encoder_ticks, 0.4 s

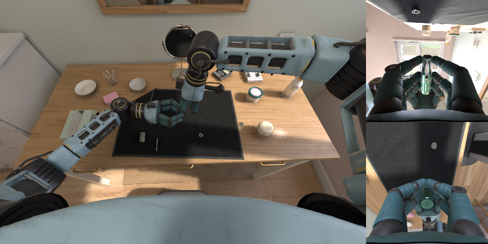R joints 93 27 -97 103 -87 76 81, 430 -16 182, 0 14 -99, -100 8 1, 0, tips 19 -7 126, 19 4 124, -19 16 130, -19 -17 131. L joints 21 35 -42 88 -53 59 -2, 433 12 132, -3 -99 -10, 100 -3 -3, 13, tips 19 15 130, 19 -14 130, -19 -17 130, -19 15 130. Torso joints 685. Base. Head 0 60. Camera 120 1 618, 49 0 -87, 0 -100 0
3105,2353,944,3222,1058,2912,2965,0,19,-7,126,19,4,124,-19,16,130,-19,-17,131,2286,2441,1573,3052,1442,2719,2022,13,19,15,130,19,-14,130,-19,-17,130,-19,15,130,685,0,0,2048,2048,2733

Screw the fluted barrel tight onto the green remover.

3124,2348,928,3242,1065,2901,3313,17,19,-18,131,19,18,130,-19,14,129,-19,-13,130,2286,2442,1573,3055,1442,2717,2023,0,19,0,123,20,11,117,-18,13,114,-18,-15,112,685,0,0,2048,2046,2733
